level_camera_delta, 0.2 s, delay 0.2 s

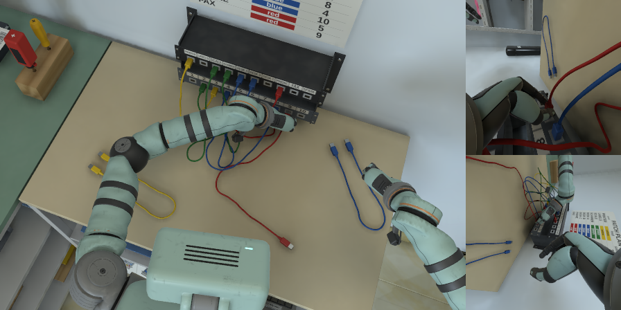R 370 974 408, 43 74 51, -77 0 64, 14, tips 13 21 104, 13 58 105, 5 36 62. L 183 1114 630, 24 75 61, -94 1 35, 3, tips 14 -28 104, 13 -49 105, 6 -38 54. Base. Camera 1219, 3 91 42, 100 -3 0

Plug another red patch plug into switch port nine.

R500500501t500500500i500500500m500500500 L501500509500500500497t502472486i506529484m500500500 B500500500
